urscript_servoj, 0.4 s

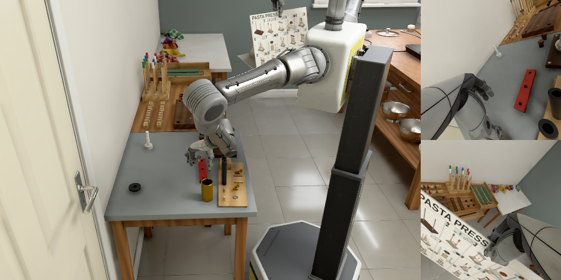R joints 25 111 -14 101 97 -77 39, 500 -623 562, -21 10 -97, 88 -41 -23, 0, tips 17 44 133, 25 56 136, 7 56 135, -11 46 60. L joints 55 80 -120 128 -17 -52 122, 427 335 132, 0 0 -100, -100 0 0, 67, tips 12 -10 134, 26 -92 135, 7 -92 136, -11 -43 71. Torso joints 854. Base. Camera -262 1402 1007, 44 -74 -51, -86 -51 0
servoj([0.4313, 1.9320, -0.2487, 1.7702, 1.7013, -1.3510, 0.6831]) # right
rq_move(255) # right
set_thumb([0.017, 0.044, 0.133]) # right
set_index([0.025, 0.056, 0.136]) # right
set_middle([0.007, 0.056, 0.135]) # right
set_ring([-0.011, 0.046, 0.060]) # right
servoj([0.9658, 1.3914, -2.0983, 2.2309, -0.2911, -0.9046, 2.1278]) # left
rq_move(91) # left
set_thumb([0.012, -0.010, 0.134]) # left
set_index([0.026, -0.092, 0.135]) # left
set_middle([0.007, -0.092, 0.136]) # left
set_ring([-0.011, -0.043, 0.071]) # left
set_torso([0.854])
set_base([0.000, 0.000, 0.0000])

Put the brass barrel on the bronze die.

servoj([0.4269, 1.9511, -0.2539, 1.7753, 1.7175, -1.3372, 0.6819]) # right
set_thumb([0.016, 0.091, 0.102]) # right
set_index([0.017, 0.023, 0.115]) # right
set_middle([0.004, 0.034, 0.121]) # right
servoj([0.9616, 1.3957, -2.0982, 2.2337, -0.3001, -0.9060, 2.1311]) # left
set_index([0.026, -0.093, 0.135]) # left
set_middle([0.007, -0.093, 0.136]) # left
set_ring([-0.010, -0.044, 0.070]) # left
set_base([0.023, -0.038, 0.1852])
